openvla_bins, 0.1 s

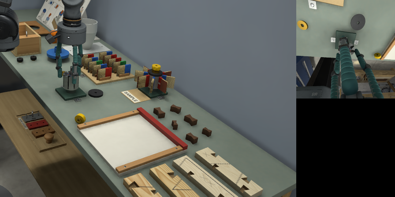R -289 -87 1372, -12 87 47, 99 13 1, 67. Base. Camera 685, 12 -87 -47

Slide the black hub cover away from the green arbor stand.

133 114 121 128 131 130 133 128 128 128
